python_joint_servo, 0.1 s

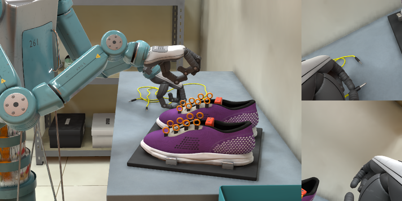R joints 42 22 -32 109 6 -57 44, 629 -113 204, 55 28 -78, 82 0 58, 4, tips 18 33 106, 18 61 108, 6 43 75. L joints 24 15 -27 108 -7 -88 65, 521 182 8, 11 -17 -98, -83 -55 0, 0, tips 18 -36 106, 19 -53 108, 7 -44 67. Torso joints 285. Base. Camera 839 -1374 555, -23 92 -31, 97 25 1
right.servo_j([0.727, 0.382, -0.550, 1.911, 0.103, -1.000, 0.766])
right.gripper.move(0.004)
right.move_thumb(0.018, 0.033, 0.106)
right.move_index(0.018, 0.061, 0.108)
right.move_middle(0.006, 0.043, 0.075)
left.servo_j([0.423, 0.261, -0.477, 1.879, -0.121, -1.538, 1.133])
left.gripper.move(0.000)
left.move_thumb(0.018, -0.036, 0.106)
left.move_index(0.019, -0.053, 0.108)
left.move_middle(0.007, -0.044, 0.067)
torso.move(0.285)
base.move(0.000, 0.000, 0.000)

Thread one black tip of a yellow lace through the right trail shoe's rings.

right.move_thumb(0.017, 0.032, 0.106)
right.move_index(0.017, 0.061, 0.108)
right.move_middle(0.007, 0.043, 0.074)
left.move_thumb(0.018, -0.040, 0.105)
left.move_index(0.020, -0.049, 0.106)
left.move_middle(0.007, -0.044, 0.065)
